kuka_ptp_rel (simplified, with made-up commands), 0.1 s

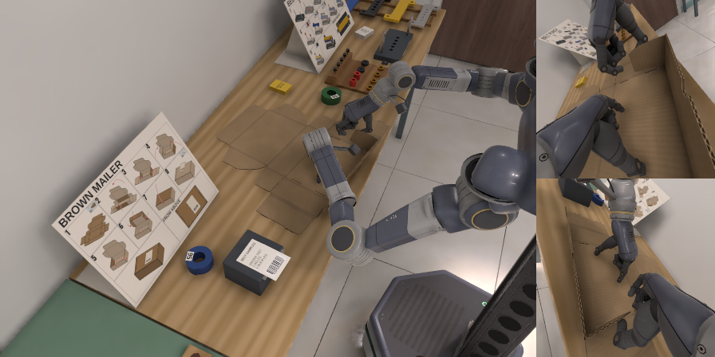R joints 49 59 -82 97 62 -59 -4, 513 -104 62, 5 5 -100, 69 72 7, 28, tips 15 17 107, 16 77 107, 6 44 74, -10 40 66, -22 39 59. L joints 27 54 -71 74 67 -61 -28, 546 26 14, 2 -1 -100, -45 89 -2, 70, tips 15 14 122, 15 -100 125, 6 -43 75, -10 -40 66, -22 -39 60. Torso joints 515. Base. Camera 66 928 1063, 41 -54 -74, -80 -59 -2

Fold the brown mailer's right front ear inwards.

R: PTP_REL {A1 -3.08, A2 1.51, A3 0.11, A4 -1.19, A5 2.24, A6 -2.18, A7 -1.97}
R: GRIP(28.0)
L: GRIP(54.8)
